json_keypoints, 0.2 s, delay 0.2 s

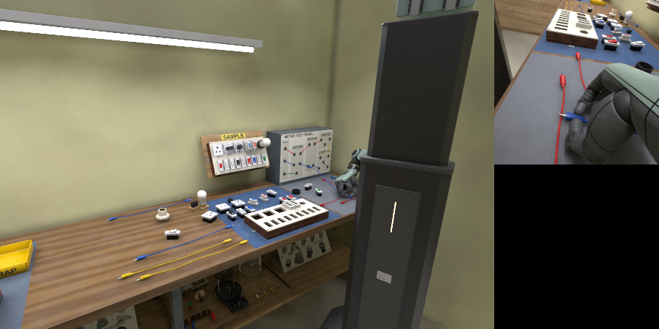R 270 277 -2, -27 -32 -91, -81 59 3, 0, tips 23 41 128, 25 66 130, 8 53 80, -13 49 72. Base. Camera -1118 -121 551, 76 59 -26, 62 -79 0
{"arm": {"points": [302.4, 314.9, 107.5, 278.3, 271.1, -2.0, 262.1, 282.9, -1.4], "thumb": [22.5, 41.2, 128.2], "index": [24.7, 66.2, 130.2], "middle": [8.3, 52.7, 79.5], "ring": [-13.2, 49.0, 71.8]}, "base": [0.0, 0.0, 0.000]}

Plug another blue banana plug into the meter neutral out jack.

{"arm": {"points": [318.8, 331.3, 138.9, 282.8, 296.3, 29.4, 271.0, 312.4, 30.0], "thumb": [23.6, 45.2, 126.7], "index": [25.7, 63.2, 129.2], "middle": [8.3, 53.2, 76.7], "ring": [-13.2, 50.2, 68.3]}}
